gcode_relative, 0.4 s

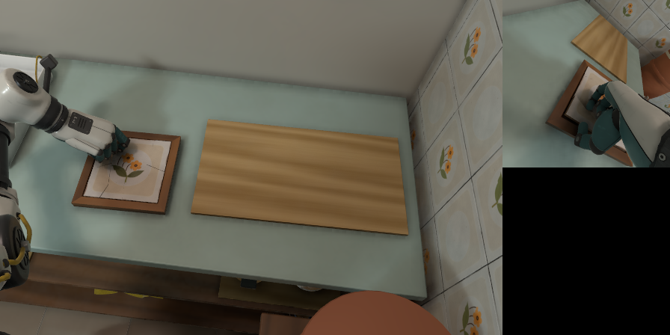R 501 -275 20, 5 -2 -100, -36 -93 0, 14, tips 18 26 107, 18 66 108, 6 45 63, -10 43 56, -22 42 50. Base. Camera -56 -405 779, 49 -18 -85, -27 -96 4

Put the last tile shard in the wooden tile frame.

G91 G1 X0.3 Y0.0 Z-0.4 A0.1 B1.0 C0.0 S0.0
M100 (thumb) 0.5 -2.1 1.8
M100 (index) -0.6 3.0 2.3
